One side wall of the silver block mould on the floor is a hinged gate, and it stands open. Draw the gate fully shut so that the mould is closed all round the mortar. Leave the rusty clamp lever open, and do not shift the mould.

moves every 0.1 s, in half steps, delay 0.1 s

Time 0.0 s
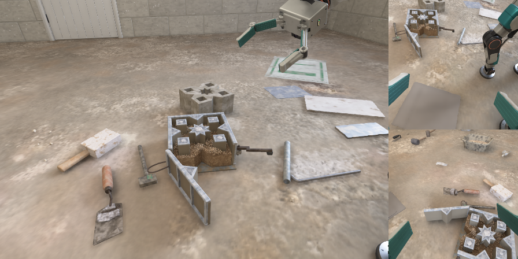C534 R537537394424554465448481583144e647450386 L540537245512565575598503482144e607466169

hold
R504508500500500498500 L504508500e497502492
R512524501e500508502 L512526501500500496500e493512478
R518546503500500496500e498522502 L518548501e488528467
R516562503500500496500e494534498 L516564501502500496500e486540463
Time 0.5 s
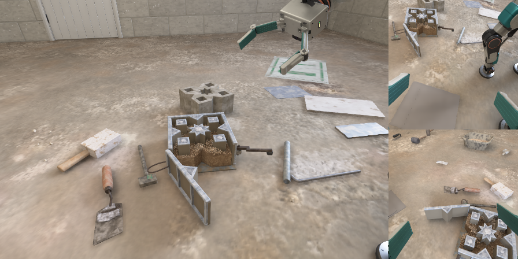C534 R538539394424555465448481583144e647450387 L542540245513565575598501482144e606467168

R508566501e488546493 L510568501502500498500e482546467
R502558500e488544493 L502558500e482546469
R498552500e488544493 L498550500e482546473
R494546498e490542495 L494544498e482544473
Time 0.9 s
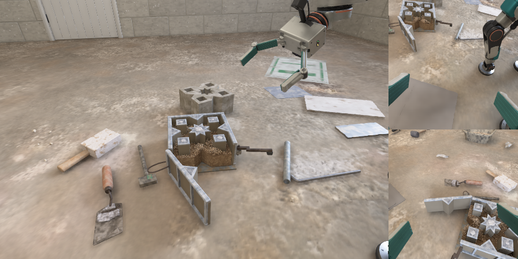C534 R540551394425557465448482583144e645457386 L544551245514564575598500481144e604474162

R488542499500500502500e488544493 L488542499500500502500e480542473
R484532497500500504500e492542495 L484532497500500504500e478538469
R480516497500500506500e494532498 L480516499500500506500e478524469
R484504499 L484502497e484508477
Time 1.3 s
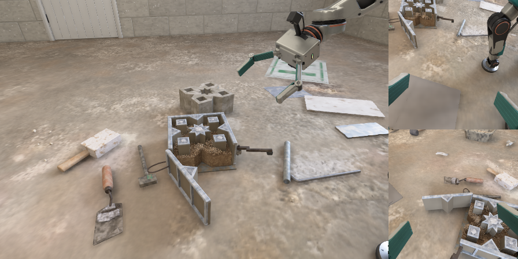C534 R538558394425556465448482583144e643465385 L542558245514565575598501481144e600482157

hold
hold
hold
L502502502
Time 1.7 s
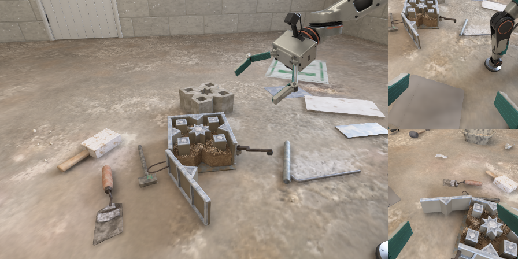C534 R536558394424554465448481583144e642467385 L540558245512565575598503482144e598483154

R500502498500500500460
R485508481498508496460
R461520454497520490460
R439530430495530484460
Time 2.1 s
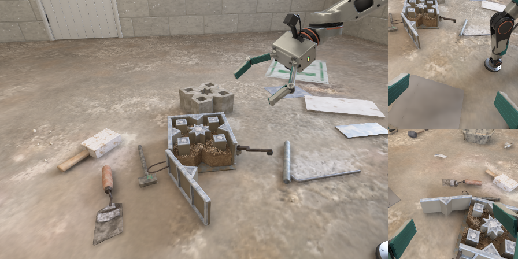C534 R535559392424555466450482585122e642467385 L540558245512565575598503482144e598483155

R429536419495534482460
R431536422495534484460
R439530432495528488460
R452526443497524490460e391476607
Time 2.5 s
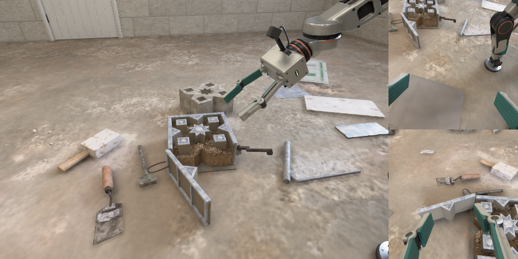C534 R523565378424562480466489593062e637469388 L540558245512565575598503482144e598483155

R457528451497524490460e378484592
R450540445497528486460e373508554
R444552434495532482480e378540506
R435560424495534480500e390560467
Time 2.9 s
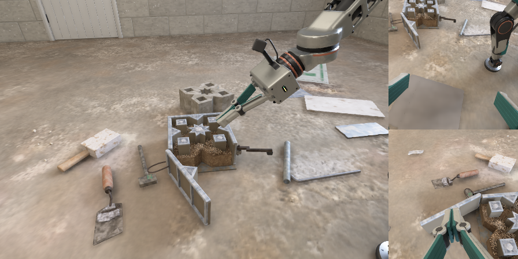C534 R512572366426566492484494598000e613470402 L540558245513565575598502482144e598483155

R433562420495534478500e402570438
R430564418495534480500e410574416
R430566416495534480500
R430568418495534480500
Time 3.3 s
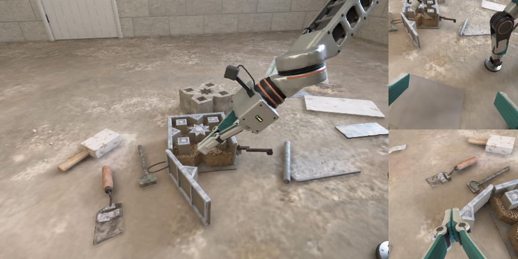C534 R501582354432573503502498600000e601480393 L540558245512565575598503481144e598483155

R431568420495532482500
R437564426495530484500
R448556435495526486500
R469536458497518490500
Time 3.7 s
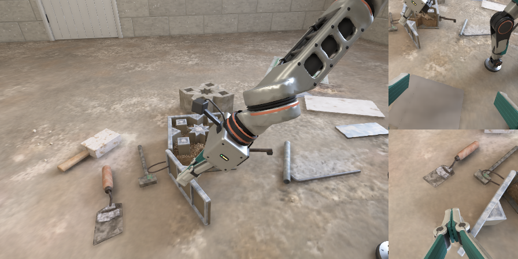C534 R489594341441580513521500598000e585490372 L540558245512565575598503482144e598483154

R487516481
hold
hold
hold
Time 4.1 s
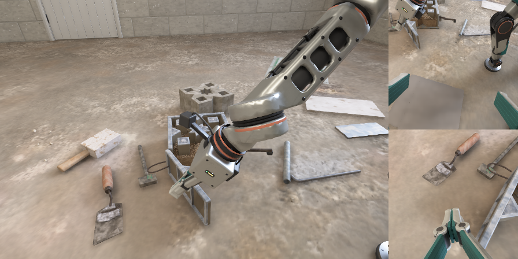C534 R486597337444582516527500596000e579492363 L540558245512565575598503482144e598483155

R506532504
R513564509
R525586514
R535580520
